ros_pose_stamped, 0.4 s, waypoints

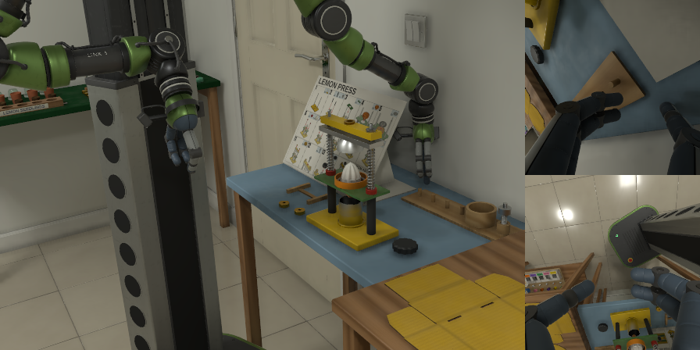R 181 -159 280, 0 0 -100, -91 43 0, 42, tips 0 -30 130, 12 29 131, -12 29 131. L 362 535 61, 29 -48 -83, -29 78 -55, 51, tips 0 72 144, 12 4 137, -12 4 138. Base. Camera 1088 -971 732, -61 70 -37, 77 64 -7
right_pose: {position: {x: 0.1813, y: -0.1595, z: 0.2805}, orientation: {x: 0.536, y: -0.844, z: 0.001, w: 0.001}}
right_gripper: {position: 0.0418}
right_thumb: {thumb_x: 0.0000, thumb_y: -0.0299, thumb_z: 0.1298}
right_index: {index_x: 0.0115, index_y: 0.0289, index_z: 0.1310}
right_middle: {middle_x: -0.0115, middle_y: 0.0290, middle_z: 0.1309}
left_pose: {position: {x: 0.3622, y: 0.5352, z: 0.0612}, orientation: {x: -0.182, y: 0.938, z: -0.275, w: 0.103}}
left_gripper: {position: 0.0514}
left_thumb: {thumb_x: 0.0000, thumb_y: 0.0724, thumb_z: 0.1441}
left_index: {index_x: 0.0115, index_y: 0.0039, index_z: 0.1373}
left_middle: {middle_x: -0.0115, middle_y: 0.0040, middle_z: 0.1377}
base: {forward: 0.0000, left: 0.0000, turn_left: 0.000}

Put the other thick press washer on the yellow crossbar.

right_pose: {position: {x: 0.1809, y: -0.1595, z: 0.2806}, orientation: {x: 0.536, y: -0.844, z: 0.001, w: 0.000}}
right_thumb: {thumb_x: 0.0000, thumb_y: -0.0300, thumb_z: 0.1297}
right_index: {index_x: 0.0115, index_y: 0.0290, index_z: 0.1309}
right_middle: {middle_x: -0.0115, middle_y: 0.0291, middle_z: 0.1308}
left_pose: {position: {x: 0.2669, y: 0.5812, z: 0.0716}, orientation: {x: -0.260, y: 0.905, z: -0.299, w: 0.152}}
left_gripper: {position: 0.0508}
left_thumb: {thumb_x: 0.0000, thumb_y: 0.0720, thumb_z: 0.1441}
left_index: {index_x: 0.0115, index_y: 0.0041, index_z: 0.1374}
left_middle: {middle_x: -0.0115, middle_y: 0.0042, middle_z: 0.1377}
base: {forward: 0.0000, left: 0.0001, turn_left: -0.001}
